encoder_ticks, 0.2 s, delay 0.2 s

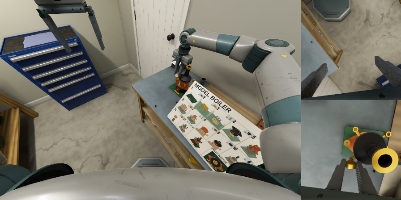R joints 91 29 -97 73 -88 84 99, 730 -206 164, 1 0 -100, -82 -57 -1, 28. L joints 128 45 -107 99 -62 97 -119, 564 277 444, 0 0 -100, -16 99 0, 128. Torso joints 738. Base. Camera 126 1 655, 60 0 -80, 0 -100 0
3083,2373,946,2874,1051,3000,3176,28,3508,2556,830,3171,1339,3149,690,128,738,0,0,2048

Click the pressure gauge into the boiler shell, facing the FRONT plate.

3067,2369,941,2865,1046,2988,3171,1,3505,2552,829,3162,1339,3150,686,128,737,0,0,2048
